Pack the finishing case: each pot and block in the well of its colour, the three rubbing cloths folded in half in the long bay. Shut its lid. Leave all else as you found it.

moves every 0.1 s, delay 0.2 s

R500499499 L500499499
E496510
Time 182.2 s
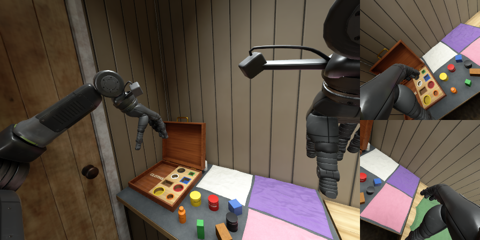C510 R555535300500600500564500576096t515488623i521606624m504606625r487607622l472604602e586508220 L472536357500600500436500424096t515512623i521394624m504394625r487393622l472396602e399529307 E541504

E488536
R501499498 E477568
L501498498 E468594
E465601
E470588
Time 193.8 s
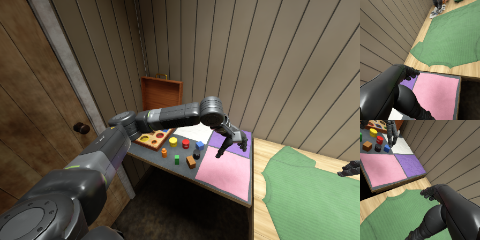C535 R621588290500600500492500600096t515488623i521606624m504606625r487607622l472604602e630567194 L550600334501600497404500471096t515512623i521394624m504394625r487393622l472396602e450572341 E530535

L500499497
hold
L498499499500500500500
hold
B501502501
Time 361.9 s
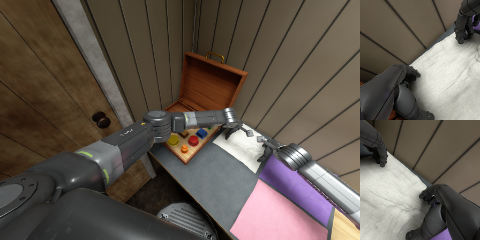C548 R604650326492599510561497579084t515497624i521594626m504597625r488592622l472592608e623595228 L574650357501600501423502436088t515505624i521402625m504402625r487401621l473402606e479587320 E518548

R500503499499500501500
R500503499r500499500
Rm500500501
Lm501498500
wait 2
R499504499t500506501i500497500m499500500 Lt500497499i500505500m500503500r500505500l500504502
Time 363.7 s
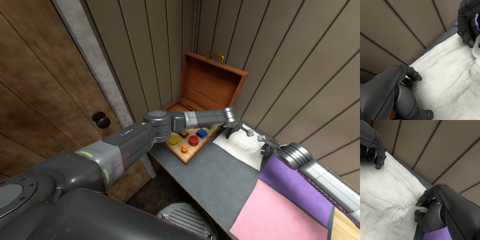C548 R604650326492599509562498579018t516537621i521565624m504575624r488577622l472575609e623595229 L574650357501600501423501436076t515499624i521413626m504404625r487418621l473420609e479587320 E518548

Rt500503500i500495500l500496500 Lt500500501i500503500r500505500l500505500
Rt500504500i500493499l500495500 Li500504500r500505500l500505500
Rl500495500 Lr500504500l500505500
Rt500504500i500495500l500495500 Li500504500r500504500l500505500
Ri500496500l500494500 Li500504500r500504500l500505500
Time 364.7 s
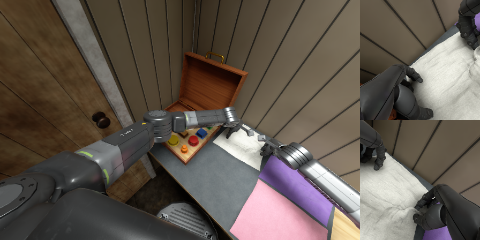C548 R604649326491599509562498579016t515536624i521554626m504581625r488578621l472560610e623595229 L574650357501600501423501436070t515498625i521420626m504404625r487432621l472436609e480587320 E518548

Rt500505499i500494498l500494500 Li500507499r500504500l500505500
Rt501509497i499493498m500497500l500504500 Li500506500r500504500l500505500
Rt502522491i498487495m500492499r500498500l500507499 Lt500502499i500505500r500504500l500505500
Rt504533484i498480491m500489498r500497500 Li500505500r500504500l500505500
Rt505533484i498479491r500496500 Li500507500r500504500l501506500
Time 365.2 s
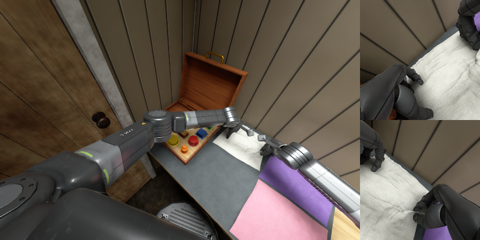C548 R604649326491599510562498579015t514537625i521552626m504581625r488578621l472556610e623595229 L574649357501600501423501436067t515498625i521427626m504404625r487439621l472444609e480587320 E518548

Rr500496500 Lr500504500l501505500
Rt506532484i498478490m500498500r500496500 Lt500496500i500503499m500501500r500492501l499496501
Rr500497500l500499500 Lt500482500i500510497m501506500r500481500l499474500
Rt510524488m500498500r500497500 Lt500495500i500504499m500503500r500496501l498483501
Rr500497500l500498500 Lt500495500i500501500m500506500r500506500l502510499
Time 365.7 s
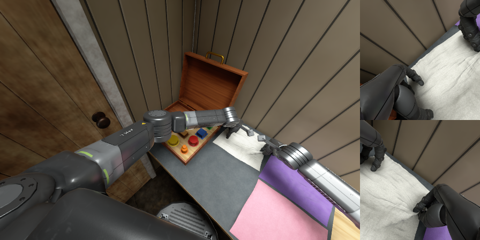C548 R604650326491599509562498579000t507549620i522548625m504572624r488572621l472561609e623595228 L574649357501600501423501436065t515497624i521429626m504404625r487438622l472446610e479587320 E518548

Rr500497500 Lt500498500i500496501m500505500r500506500l502510499
Rm500496499r500497499 Lm500505500r500507499l503509498
Rr500497499 Lm500505500r500507499l501506499
Rt512519490 Lm500505500l500506500
R499500499r500498500 L499500500m500505500r500505500l500506500
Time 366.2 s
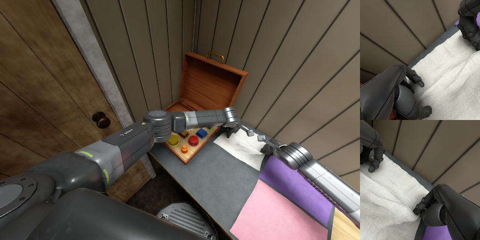C548 R604650326491599509562498579000t506553619i522545624m504573624r488569621l472559609e623595229 L574650357500600501423501436053t515491624i521434625m504412625r487438622l472444610e480587320 E518548

R499501499 L499501500m500505500r500505500
R499502500r500498500 Lm500505500r500505500
Lm500505500r500505500
Rr500498500 Lm500505500r500505500
R499502499 L499502500m500505500
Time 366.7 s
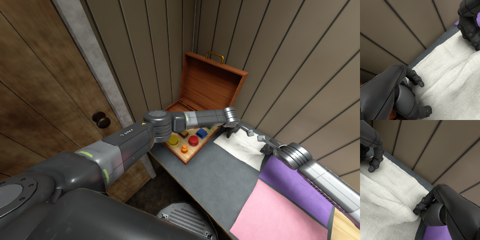C548 R604650326492599510562497579000t506553619i522545624m504572624r488568621l472558609e623596229 L574650357501600501423501436050t515491624i521434625m504419625r487449622l472451609e480587320 E518548

Rr500497500 Lm500505500
hold
R499503499 Lm500505500
Lt500482499i500505499m500503500r500479500l499485501
Lt501469495i500511497m500506498l501479500
Lt503460490i499517494m501511497r501485500l501483499
Rr500497499 L499501500t503468490i499515495m501512497r501498500l501495499
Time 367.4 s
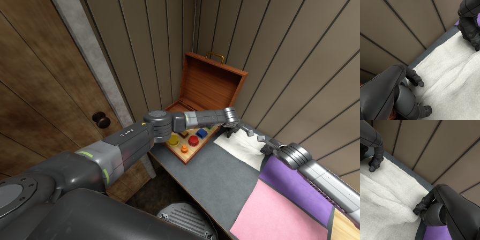C548 R604650326492599510562497579000t506553619i522545624m504572624r488567621l472558609e623596229 L574650357501600501423501436047t515489624i521434625m504421625r487449622l471448610e480587320 E518548

Rt512518491 L499500500t501483494i500511497m500511499r500504500l500503500
R498502499 L499500500i500511498m500507500r500506500l500505500
Rl501499501 L499501500t501486495i500512497m500506500r500506500l500505500
Lt501484494i499514496m500506500r500506500l500506500
Lt502482493i499514495m500505499r500505500
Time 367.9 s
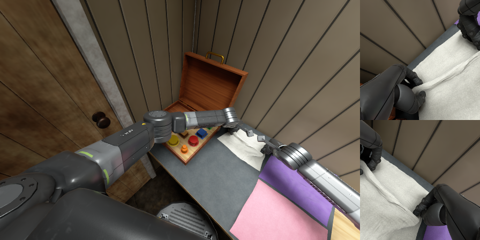C548 R604650326492599510562497579000t506554618i521542622m505572624r488567621l472558609e623596229 L574650357501600501423501436003t517459620i521446623m504436623r487438622l472436609e480587320 E518548

Lt502481491i498516494m500504499r500504500l501505500
Lt502479491i498516494m500504499r500504500l501504500
Li500517494
R499503500 Lt504478490i503518493m500503500r500503500l500503500
Lt504476490i503519493m500503500r500503500
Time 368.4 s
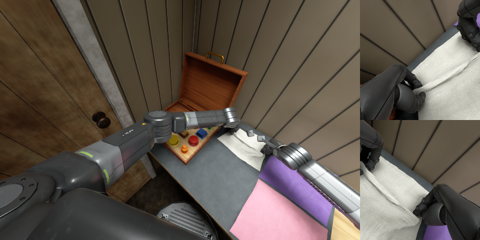C548 R604650326492599510562497579000t506555618i521542622m505573624r488566621l473558610e623596229 L574650357501600501423501436001t515460621i518447624m504442622r487445622l472443610e480587320 E518548

L497503502t504475489m500503500l500502500
L498503500t503474488i500520491m500503499r500503500l500503500
Lt503472487i500521491m500504499r500503500
L499502499l500502500
Lt503472487l500502500
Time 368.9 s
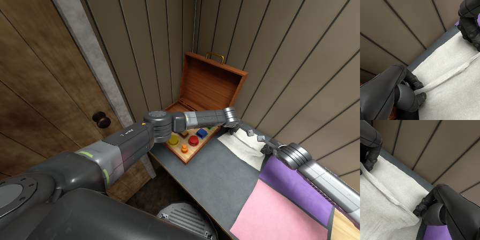C548 R604650326492599510562497579000t506555618i521542622m505572624r488566621l473557610e623596229 L574650357501600501423502436000t515462623i519448626m504445623r487449622l472447610e480587320 E518548

R499502500 Lt503471487i498522490m500504499r500502500
hold
Lt503471486m500505498
Lt503471486
Lm501505498
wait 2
R499501499 L499501500
R499499499 L499499500
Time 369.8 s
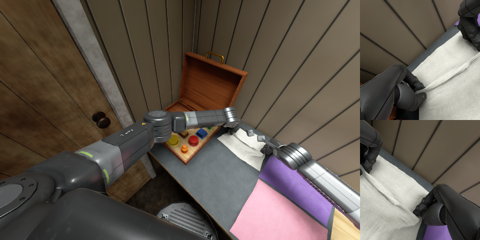C548 R604650326492599510562497579000t506555618i521542622m505572624r488566621l473557610e623596229 L574650357501600501423501436000t516461623i521448626m504447623r487453622l472451610e480587320 E518548

R499497500 L499496499
R499494500 L498493500
R499490499m500495499 L499490500t503470486
R499488499r500499500 L499489499
R499489499r500499500 L498489499
R499490499 L498489500
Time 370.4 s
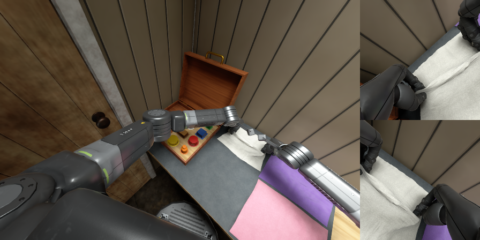C548 R604648326491599509562498579000t507556618i521542622m504573624r488565620l473557610e623595228 L574648356501600501423501436000t516461623i521448626m505447623r487453622l472451610e479586320 E518548

R499490500r500499500 L499490500
R499491500 L499492500e500491504
R499493499r500499500 L498494500e500490504
R499495499 L499495500e501492503
Rr500499500 L499497499e501495501
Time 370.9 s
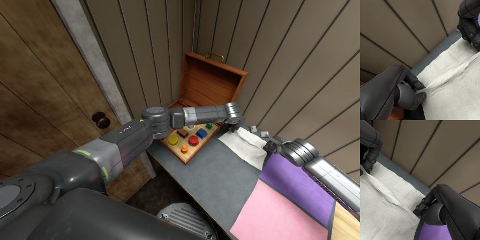C548 R604643326491599509562498579000t507556618i521542622m505573624r488563620l473557610e624593229 L574643356501600501423501436000t516461624i521448626m505447624r487453622l472451610e478584322 E518548

hold
Rr500499500
hold
Rr500499500
R499498499 L499498499
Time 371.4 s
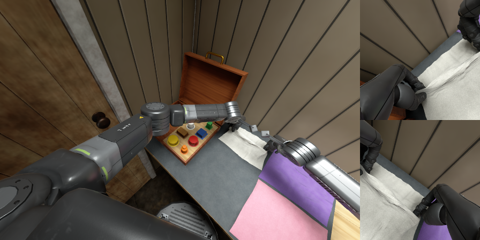C548 R604642326491599509562498579000t507556618i521542622m505573624r488562620l473557610e624593229 L574642357501600501423501436000t516461623i521448626m505447624r487453622l472451610e478581323 E518548

R499494499r500499500 L499495499
R499490499 L499490499
R499484500r500499500 L498484500
R498479500 L498480500
R498476500r500499500 L499477500
R499476499 L499476499
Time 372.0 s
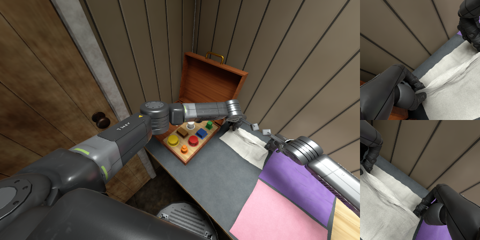C548 R604639326491599509562498579000t507556618i521542622m505573624r488560620l473557610e624592229 L574638356501600501423501436000t516461623i521448626m505447624r487453622l472451610e477580324 E518548

R499475499r500499500 L498475498
R497476497 L497475498
R495477495 L495477496
R493478493r500499500 L493479493
R490480490 L490480490e490488507
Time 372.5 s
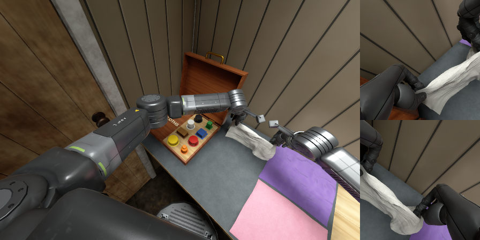C548 R603627326491599510562498579000t507557618i521541622m505573624r488559620l473557610e626588230 L573626356501600501423501436000t516461623i521448626m505447624r487453622l472451610e476575326 E518548

R488482488e504492498 L488482488e488490507
R487485486r500499500 L486485486
R486487485 L486487485
R485488484 L485488485
R486488484r500499500 L485488485
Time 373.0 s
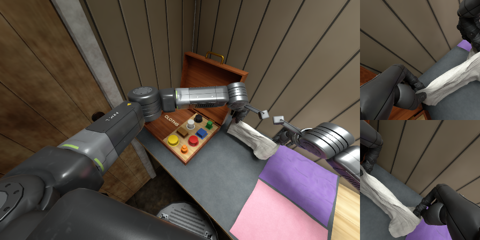C548 R599617320491599510562498579000t507557618i521541622m505573625r488558620l473557610e628584230 L569617351501600501423501436000t516461623i521448626m505447624r487453622l472451610e470570329 E518548

R487488486 L486489485
R488490487 L487490487
R490492490r500499500 L491492490
R493495494 L494494494
R496497497
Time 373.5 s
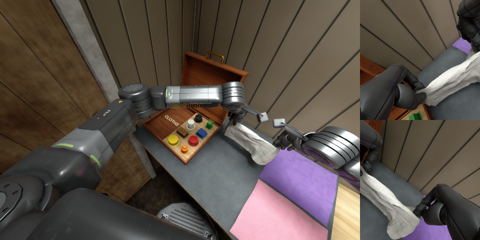C548 R592611313491599510562498579000t507557618i521541622m505573625r488557620l473557610e629583229 L562611343501600501423501436000t516461623i521448626m505447624r487453622l472451610e463569331 E518548

Rr500499500 L498499499
hold
hold
Rr500499500
hold
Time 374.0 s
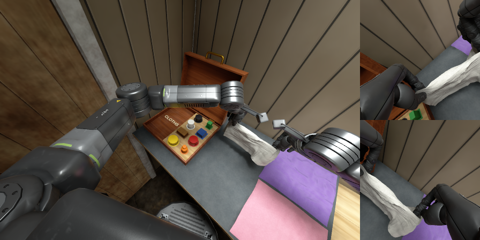C548 R590610311491599509562498579000t507557618i521541622m505573625r488556620l473557610e629583229 L560610342501600501423501436000t516461623i521448626m505447624r487453622l472451610e462568332 E518548

hold
Rr500499500
hold
hold
Rr500499500
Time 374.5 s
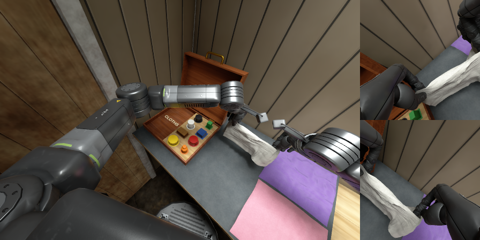C548 R590610311491599509562498579000t507557618i521541622m505573625r488554620l473557610e629583229 L560610342501600501423501436000t516461623i521448626m505447624r487453622l472451610e462568332 E518548

hold
hold
Rr500499500
hold
hold
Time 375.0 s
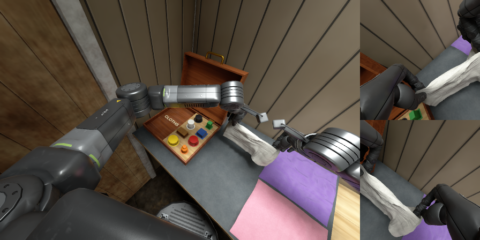C548 R590610311491599509562498579000t507557618i521541622m505573625r488553620l473557610e629583229 L560610342501600501423501436000t516461623i521448626m505447624r487453622l472451610e462568332 E518548

Rr500499500
hold
hold
Rr500501500
hold
